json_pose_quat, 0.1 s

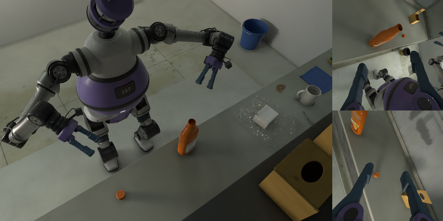R 463 -288 305, 67 49 -56, 74 -54 40, 66. L 444 272 296, 34 -67 -66, -2 -70 71, 100. Camera 969 -340 1168, -46 35 -81, 56 83 4
{"right": {"position": [0.463, -0.288, 0.305], "rotation": [0.031, -0.744, -0.477, -0.468], "gripper": 0.066}, "left": {"position": [0.444, 0.272, 0.296], "rotation": [0.380, 0.909, 0.059, 0.162], "gripper": 0.100}}

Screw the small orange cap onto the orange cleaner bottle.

{"right": {"position": [0.486, -0.282, 0.268], "rotation": [-0.037, -0.776, -0.473, -0.415]}, "left": {"position": [0.466, 0.266, 0.263], "rotation": [0.386, 0.900, 0.179, 0.093]}}
